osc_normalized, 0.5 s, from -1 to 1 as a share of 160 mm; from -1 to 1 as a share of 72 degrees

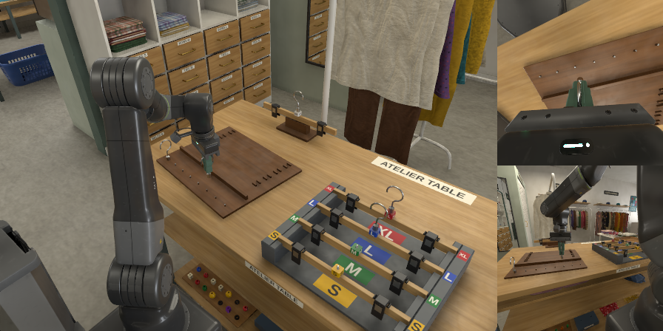R 475 209 93, 0 1 -100, 34 94 1, 3. Base. Camera -178 -564 834, 59 54 -59, 65 -76 -5

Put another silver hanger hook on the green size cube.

[-0.018, -0.759, 0.111, 0.001, 0.001, -0.123, 1.00, 0.000, 0.000, 0.000]
